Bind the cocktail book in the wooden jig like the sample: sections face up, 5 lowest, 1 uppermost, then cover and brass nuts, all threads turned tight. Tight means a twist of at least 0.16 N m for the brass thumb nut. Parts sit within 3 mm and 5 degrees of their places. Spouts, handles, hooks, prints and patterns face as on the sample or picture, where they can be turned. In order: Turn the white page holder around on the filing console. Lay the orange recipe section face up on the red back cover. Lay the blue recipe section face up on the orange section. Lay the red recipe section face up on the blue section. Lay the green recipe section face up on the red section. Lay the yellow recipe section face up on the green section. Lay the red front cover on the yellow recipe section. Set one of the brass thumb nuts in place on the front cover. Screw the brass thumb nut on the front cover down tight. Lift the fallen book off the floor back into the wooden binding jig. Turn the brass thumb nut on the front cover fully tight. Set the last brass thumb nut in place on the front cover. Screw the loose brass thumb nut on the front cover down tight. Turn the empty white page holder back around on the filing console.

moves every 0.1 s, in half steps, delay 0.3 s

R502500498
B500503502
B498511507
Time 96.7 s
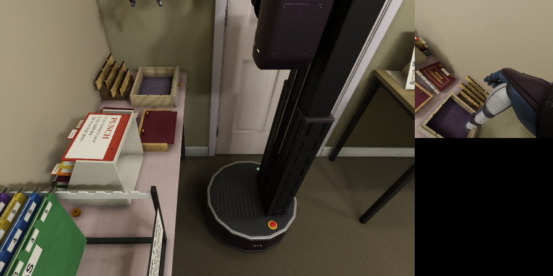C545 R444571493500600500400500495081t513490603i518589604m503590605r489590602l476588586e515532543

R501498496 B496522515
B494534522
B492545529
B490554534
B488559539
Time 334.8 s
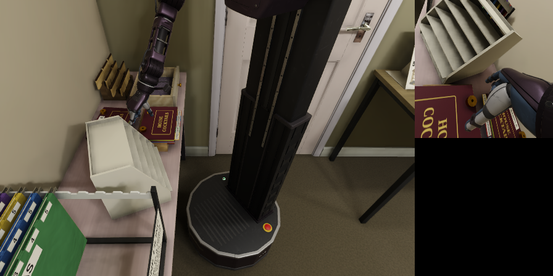C545 R439653425500600500434500425061t512489603i513589604m505536563r492534556l482533550e469562487

R502508498t501505499i500490500
R502508500t500504498i500494500
R500510500t500509499i500495500
R500510500t500510500i500496500
R502510498t501510499i501487498m500500499r500500499
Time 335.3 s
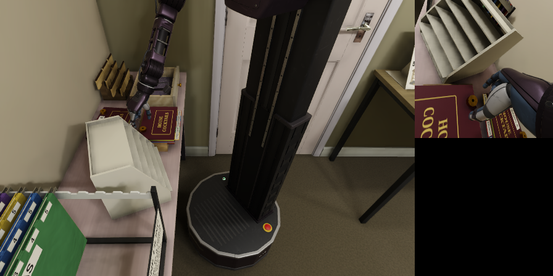C545 R439654425500600500434500425037t513504605i513570605m505536563r492534556l482533550e469562487

R502510498t500502500i500498500
R502510498t501511498i501490498
R500508498t499500501i499505501m500501501
R500508498
R500508498i499506501
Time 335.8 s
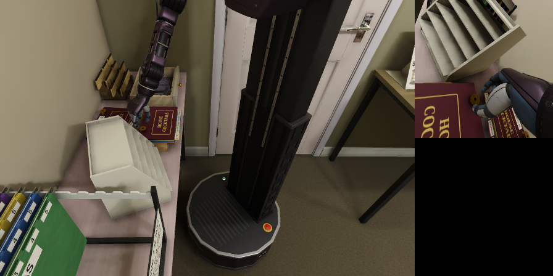C545 R439657425500600500434500425019t513516604i513558605m505536562r492534555l482533550e470564485

R502506498t500498500
R500506498
hold
R500504498
hold
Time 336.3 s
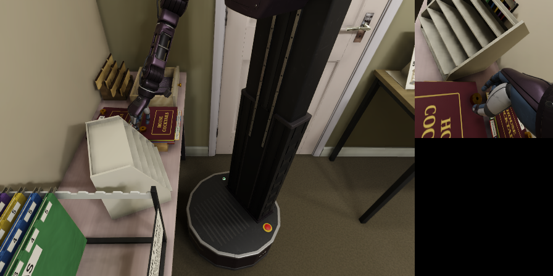C545 R439659425500600500434500425021t512516605i513563605m505537563r492533555l482533550e471565484

R502500500
hold
hold
hold
R501506496500514500500t500501500i500499500
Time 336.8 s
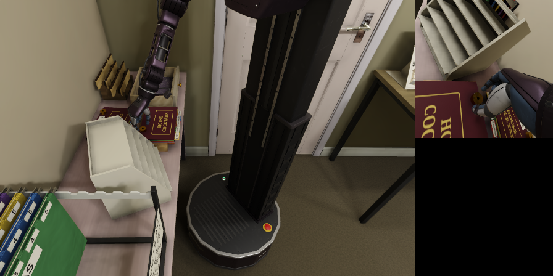C545 R439660425500600500434500425022t513516605i513563605m505537563r492533555l482533550e471566484

R501512496500528500500t500502500i500498500
R504516497500536500500t500507499i500494499m500500499
R502516500500536502500t500501500i500499500
R502512500502536502500e532524487
R502508500502534500500
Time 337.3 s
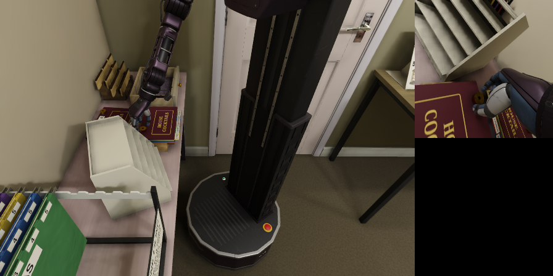C545 R439661425501600500426500432020t513517605i513562605m505537563r492533555l482533550e474568483

R500502498500522500500m500500501
hold
hold
hold
R500500498
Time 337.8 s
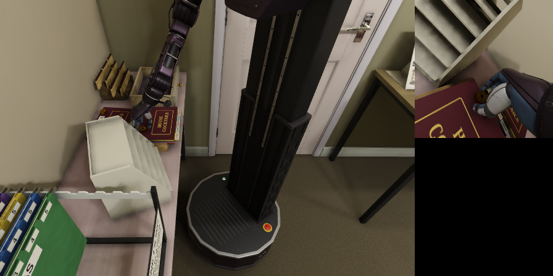C545 R439663425500600500412500452019t512518605i513561605m505537562r492533555l482533550e481573480

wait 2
R502500498500502500500t500504499i500496499m500500499
Rt501511498i501490498m500500498r500500499l501500499
Rt500505500i500495500m501500500r500500501l501500500
Rt500502501i500502501m500500501r500500501
Rt501511497i501488497m500499500r500501500
R500500498502502500500t503526490i504474489m500500497r500500498l500500498
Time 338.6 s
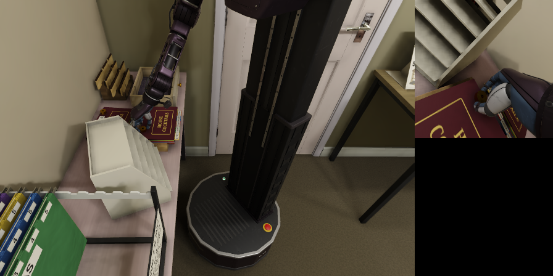C545 R439663425500600500412500453012t513523604i513557605m505537561r492533555l482533549e482574480

Rt504535481i506464480
R500500498500504500500t504534482i507466481m500500497r500500497l500500498
R500500498500514500500t504536481i507465481m500500497l500500498
R500500498500528500500r500500498
R498500498500542502500t505536481m500500497r500500498l500500498
R498500498500552502500
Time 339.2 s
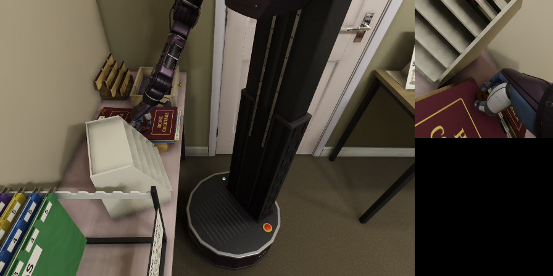C545 R439663425500600500411500455009t513525604i513556605m505536559r492534553l482533547e482574480

R502500498500556500500m500500498r500500498l500501498
R502500498500556500500
R502500500502556500500t512535481m500501498r500500498l500501498e526522461
R502500500502554500500
R502498500502542500500t516534483i505466482r500501499l500501499
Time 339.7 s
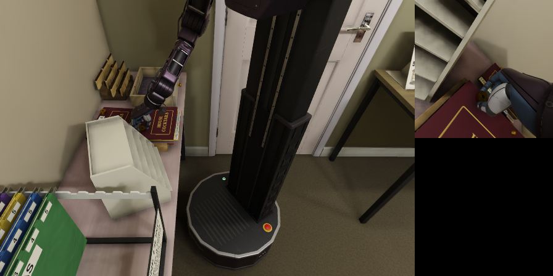C545 R439663424500600499400500491008t506526603i514555605m505537555r492534550l482534545e490579475

R502498500500528500500
R502500502500520500500t517533483i505467483r499501499
R500500502500520500500i504469484
R502500500502520500500t516532484i504470485r500501499
R502500498502518500500t515532485i504471486
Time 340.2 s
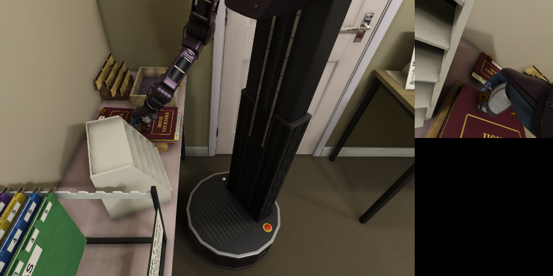C545 R439663424500600500403500525008t505525603i515555605m505538553r492534548l482535543e495583467

R502500498500512500500t515531485r500501499
R502500500500506500500t516531485
R502500500500498500500i504472487
R502500498r500501500
Rt513531485
